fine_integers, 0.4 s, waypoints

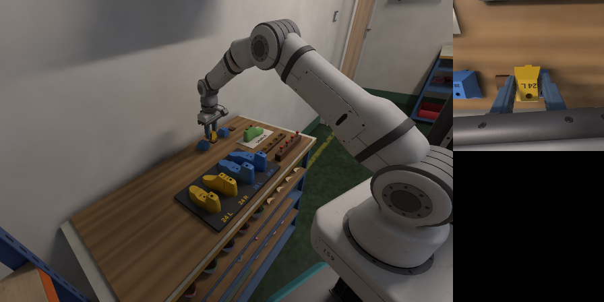R 174 -690 104, 4 -8 -100, 91 42 0, 34. Base. Camera 462 78 589, -34 -74 -58, -88 47 -8
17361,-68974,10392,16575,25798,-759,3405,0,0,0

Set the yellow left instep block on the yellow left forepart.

24666,-56965,13091,16595,25827,-672,1895,-12,0,4
